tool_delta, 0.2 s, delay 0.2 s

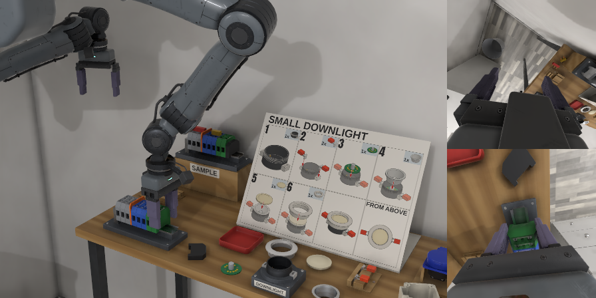R -147 646 1219, 0 100 0, -53 0 -85, 55. L -368 439 1623, 0 100 0, 98 0 -20, 94. Base. Camera 707, 0 36 93, 100 0 0

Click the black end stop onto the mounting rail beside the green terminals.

R500500495500500500515 L500500500 B500500500
